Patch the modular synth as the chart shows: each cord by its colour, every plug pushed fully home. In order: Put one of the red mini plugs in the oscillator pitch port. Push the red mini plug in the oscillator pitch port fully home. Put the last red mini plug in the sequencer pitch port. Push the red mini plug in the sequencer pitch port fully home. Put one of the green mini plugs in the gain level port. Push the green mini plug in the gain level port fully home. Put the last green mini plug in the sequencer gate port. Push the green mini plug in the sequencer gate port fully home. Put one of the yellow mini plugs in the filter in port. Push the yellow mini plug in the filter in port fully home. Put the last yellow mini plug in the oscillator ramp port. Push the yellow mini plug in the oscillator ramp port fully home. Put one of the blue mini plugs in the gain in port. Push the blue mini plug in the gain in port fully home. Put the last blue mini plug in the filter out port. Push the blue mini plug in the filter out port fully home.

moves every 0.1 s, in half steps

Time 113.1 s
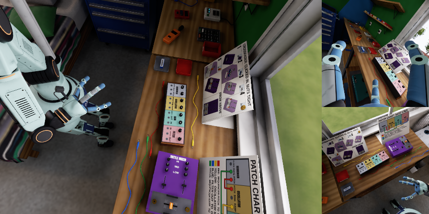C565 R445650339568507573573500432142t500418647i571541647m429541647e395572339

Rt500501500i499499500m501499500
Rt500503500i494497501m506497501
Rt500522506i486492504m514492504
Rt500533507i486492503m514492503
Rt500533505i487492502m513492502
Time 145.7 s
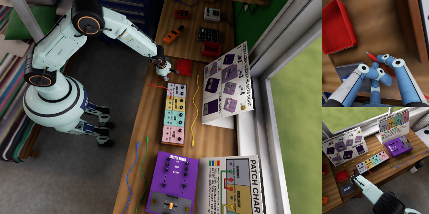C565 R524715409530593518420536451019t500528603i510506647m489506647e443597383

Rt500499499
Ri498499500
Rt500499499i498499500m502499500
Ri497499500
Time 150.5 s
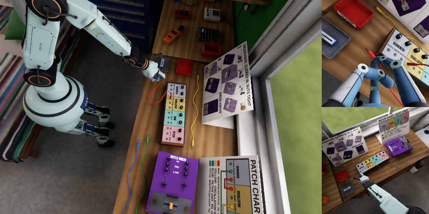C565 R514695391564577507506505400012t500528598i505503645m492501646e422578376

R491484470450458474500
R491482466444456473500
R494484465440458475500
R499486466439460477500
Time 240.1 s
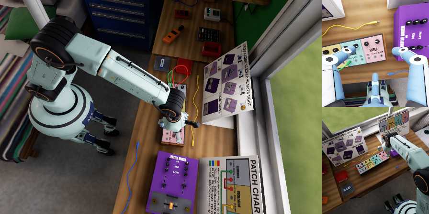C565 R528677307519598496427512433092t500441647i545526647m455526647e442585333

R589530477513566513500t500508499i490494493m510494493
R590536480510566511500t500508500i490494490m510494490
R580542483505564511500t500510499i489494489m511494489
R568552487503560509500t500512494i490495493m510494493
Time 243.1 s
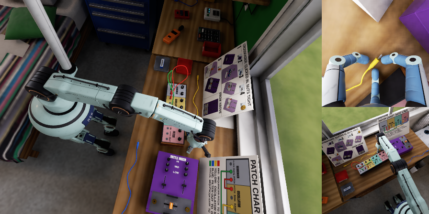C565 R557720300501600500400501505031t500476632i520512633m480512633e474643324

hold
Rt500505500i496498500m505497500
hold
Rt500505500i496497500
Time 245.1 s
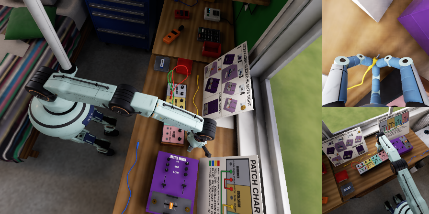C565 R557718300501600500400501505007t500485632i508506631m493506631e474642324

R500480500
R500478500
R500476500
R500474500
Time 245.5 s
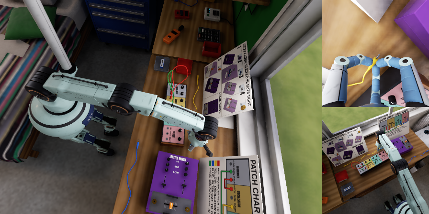C565 R557712300501600500400501504007t500485632i508506631m493506631e473640324

R500474500
R500484500
hold
hold
hold
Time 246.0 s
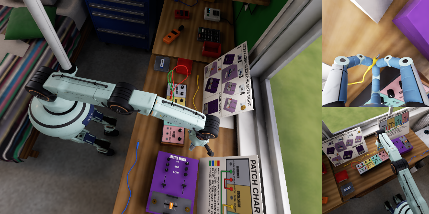C565 R557710300501600500400501504007t500485632i508506631m493506631e473639324

hold
R501466503498498492500t500504498i497497497m503496497
R500432507495498482500t500505498
R496408509491500473500
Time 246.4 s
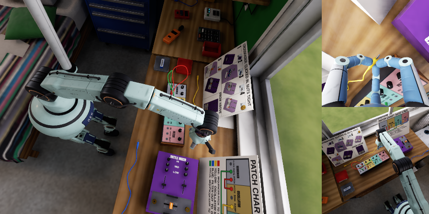C565 R558702301508600498400508504007t500485632i508506631m493506631e470627325

R496398509490500465500m503496497
R497380512488500456500
R497368515487500453500
R497358515490498457500
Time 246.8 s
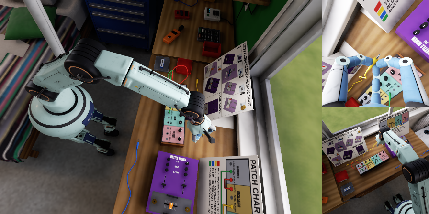C565 R558673303541590488409542502007t500485632i508507631m493506631e453597331

R500350514490496460500
R501350513485486468500
R501350513476476475500
R502350511470470476500
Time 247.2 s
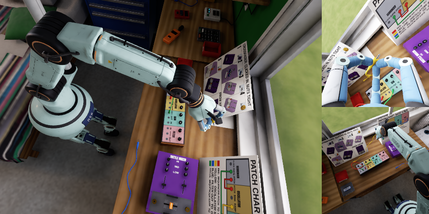C565 R559639306563576484423561483007t500485632i508507631m493506631e437581337

R501350513467466478500
R503360517457460481500
R506372523448454485500
R511402538445450493500
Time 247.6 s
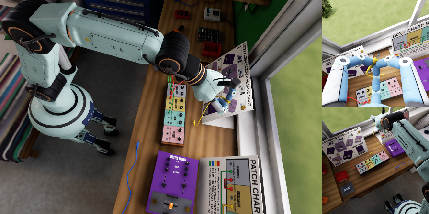C565 R560609310578561483443556440007t500485632i508507631m493506631e427575340

R514430552442448498500
R516460563441448502500
R517480569442448505500
R516484559440448504500
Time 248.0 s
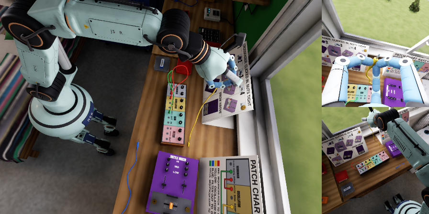C565 R563601324582556489474519405007t500485632i508507631m493506631e426574343

R513470542442452500500
R503436514461472491500
R495410489484492485500
R483402475493500488500
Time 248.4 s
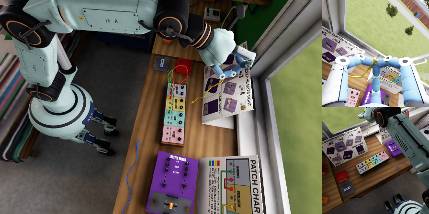C565 R564588327587548490491496400007t500485632i507507631m493506631e425573344

R474410464492502497500
R456436457485500509500
R440464453473494518500
R428482453465486525500
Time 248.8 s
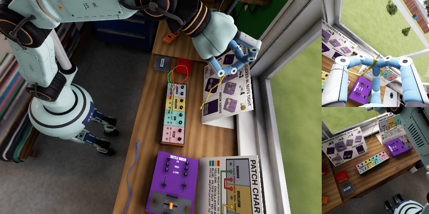C565 R553573317584552485495480402006t500485632i507507631m493506631e422572342

R425496453461482527500
R426504456461480527500
R426506456461480527500
R424506455461478530500
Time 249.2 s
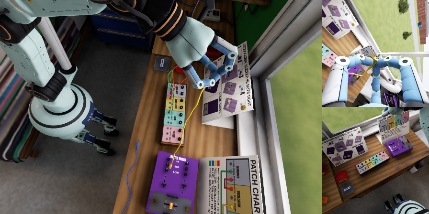C565 R538574308577561481514455412006t500485632i507507631m493506631e413569342

R424506455464478529500
R425506453466476530500
R424506455466476530500
R426508456466472530500
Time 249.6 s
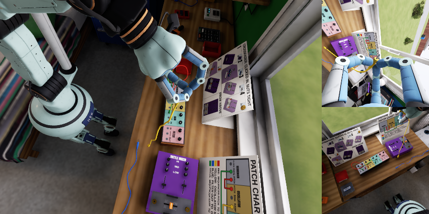C565 R519575296566571476543438434006t500485632i507507631m493506631e406567343

R427510459465466532500
R430520461458458535500
R437534468457452536500
R447550482460448536500
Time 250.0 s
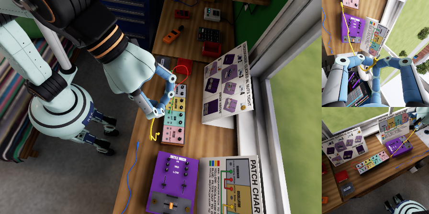C565 R506580289557577473571437469006t500485632i507507631m493506631e400566345

R461568494468450534500
R477582506485470526500
R491592518501490517500
R496594531507498512500
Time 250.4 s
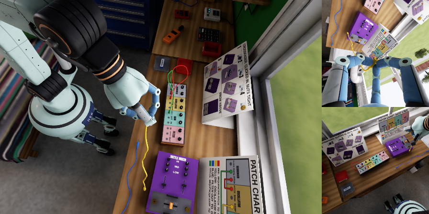C565 R500600291548585476587450496006t500485632i507507631m493506631e396565348

R498592539510498511500
R498586551511498509500
R500584562512500510500
R503580576513498509500
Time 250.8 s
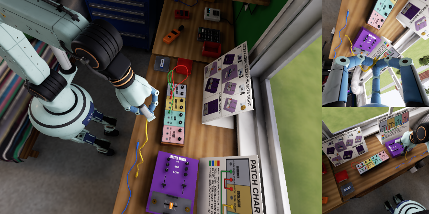C565 R499620304541590483590457493006t500485632i507507631m493506631e394565349

R504578589513498509500
R503574600513498509500
R504578610514496507500
R505580616514496507500
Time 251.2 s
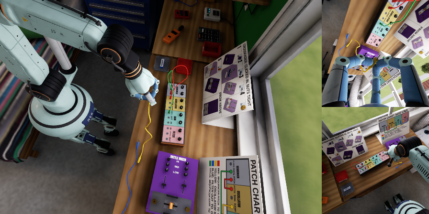C565 R500637326536593492593463491006t500485632i507507631m493507631e393565348

R507580617513498509500
R507580617513498509500
R507580617512498508500
R505582616512498508500
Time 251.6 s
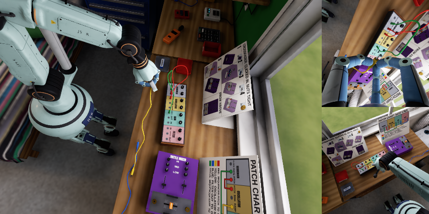C565 R501655352530596500595470489006t500485632i507507631m493507631e399565347

R506584614512498508500
R507588613508498510500
R507592610507498512500
R508594604505498515500
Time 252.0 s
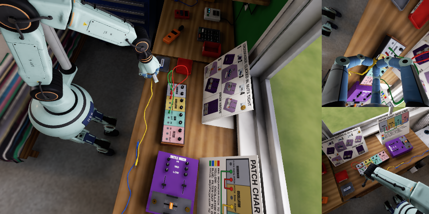C565 R502675377521598504597479489006t500485632i507507631m493507631e414569351

R509590592503500517500
R506558557502500511500
R502520518
hold
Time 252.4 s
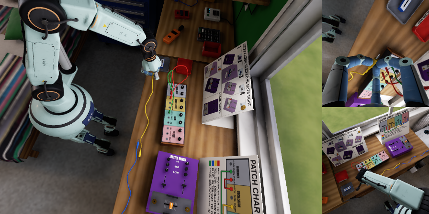C565 R502685387515599505598486489006t500485632i507507631m493507631e426574358

hold
hold
hold
hold
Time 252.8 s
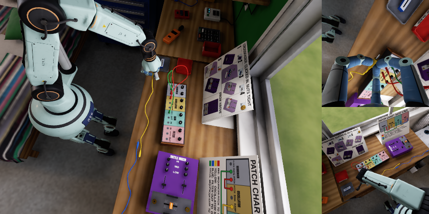C565 R502685387515599505598486489006t500485632i507507631m493507631e426574357

R507528522499500504500
R515556543498500511500
R519566551495500511500
R517560547496500509500
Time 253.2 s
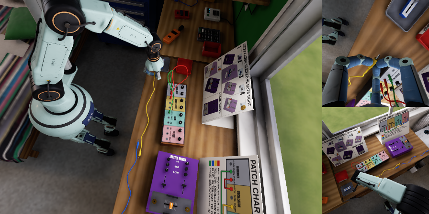C565 R505694394509600503599492489006t500485632i507507631m493507631e435580363

R513554542499500509500
R511550538499500509500
R510548535497500508500
R509544530498500506500
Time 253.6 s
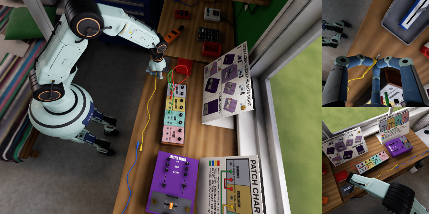C565 R507706403502600501599499489006t500485632i507507631m493507631e445589371

R506540523
R506536516500500500500
R502534511
R502530508
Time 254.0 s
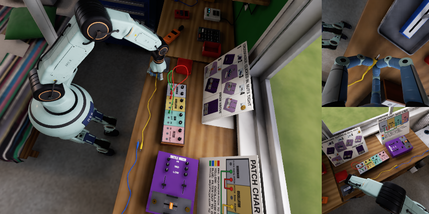C565 R508714407500600500599500489006t500485632i507507631m493507631e450595374

R501524506
R501518506
R501510503
R499504502
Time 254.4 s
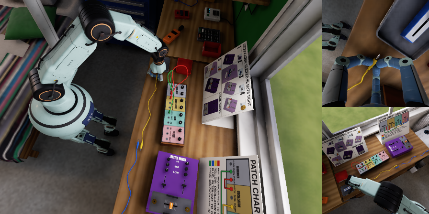C565 R508718408500600500599500489006t500485632i507507631m493507631e451598376

hold
hold
hold
Rt500501498i501498499m499498498
Rt500495500i508502501m492502500
